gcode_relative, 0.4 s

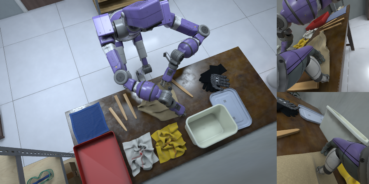R 678 111 15, 2 2 -100, 71 71 2, 48, tips 14 15 124, 23 78 125, 6 78 125, -10 40 66. L 444 115 15, 2 -2 -100, -71 70 -2, 47, tips 15 -15 124, 24 -77 125, 7 -77 125, -10 -40 66. Base. Camera 883 -234 1200, -33 11 -94, 33 94 0

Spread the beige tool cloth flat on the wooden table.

T1 G91 G1 X-3.1 Y-3.1 Z-0.3 A0.0 B0.0 C0.0 S20.3
T1 M100 (thumb) 0.3 12.4 -2.3
T1 M100 (index) 0.0 -9.8 -0.9
T1 M100 (middle) 0.0 -8.3 -1.4
T1 M100 (ring) 0.0 -0.5 -4.6
T2 G91 G1 X3.9 Y-3.4 Z0.5 A0.0 B0.0 C0.0 S20.8
T2 M100 (thumb) 0.7 -11.3 -2.0
T2 M100 (index) -0.3 8.1 -0.8
T2 M100 (middle) 0.0 7.3 -1.1
T2 M100 (ring) 0.0 0.0 -3.0
